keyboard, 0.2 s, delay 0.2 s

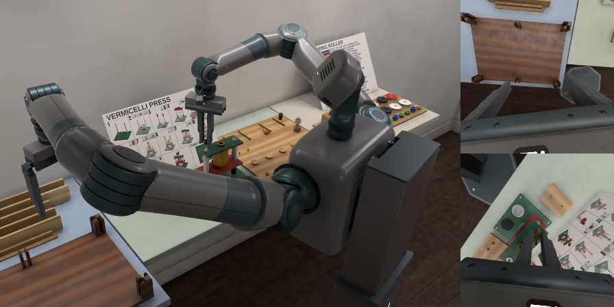R -61 870 1386, 0 100 0, -95 0 33, 17. L -383 739 905, 0 100 0, 64 0 77, 128. Base. Camera 1080, 1 56 83, 100 -3 0

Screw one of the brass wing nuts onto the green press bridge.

R> f2 x10
